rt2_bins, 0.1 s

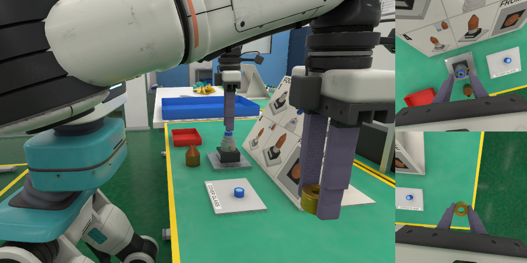R 517 -370 957, 0 0 -100, 7 -100 0, 39. L 458 101 930, 1 0 -100, 0 -100 0, 46. Base. Camera 361 -658 1139, 0 96 -29, 100 0 -1

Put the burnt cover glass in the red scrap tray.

0 128 128 128 128 128 128 205 127 128 124 128 128 128 163 128 128 128
